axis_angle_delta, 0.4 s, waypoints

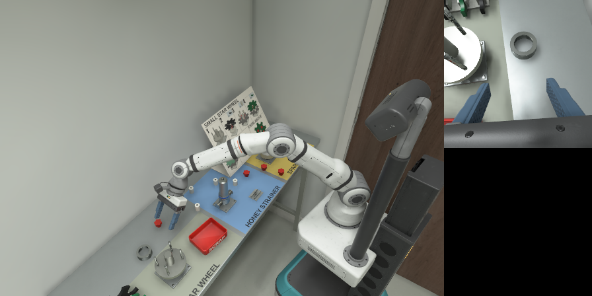R 489 618 959, -7 60 -80, 99 11 0, 75. Base. Camera -219 884 1912, 59 -49 -65, -67 -74 -6

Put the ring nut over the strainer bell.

position: 0.8 8.8 -5.7; rotation: -0.47 -0.10 0.88 4.2
